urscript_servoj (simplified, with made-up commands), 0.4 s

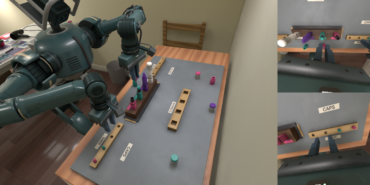R joints 112 54 -107 108 -77 88 51, 436 -249 99, -1 -1 -100, 1 -100 1, 28. L joints 108 4 -87 74 107 -100 -122, 455 -39 192, -1 1 -100, -23 -97 -1, 10. Torso joints 292. Base. Camera 752 -512 604, -39 63 -67, 89 43 -11
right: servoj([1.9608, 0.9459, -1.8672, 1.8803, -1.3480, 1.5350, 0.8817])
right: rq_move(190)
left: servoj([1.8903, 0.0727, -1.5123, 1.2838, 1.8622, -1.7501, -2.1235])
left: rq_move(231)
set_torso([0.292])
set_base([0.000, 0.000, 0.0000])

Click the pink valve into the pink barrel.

right: servoj([1.9230, 1.1059, -1.9084, 1.8858, -1.4282, 1.5126, 0.7475])
left: servoj([1.8497, -0.1044, -1.5636, 1.1178, 1.8305, -1.6774, -2.1775])
left: rq_move(254)
set_base([0.000, 0.000, -0.0001])
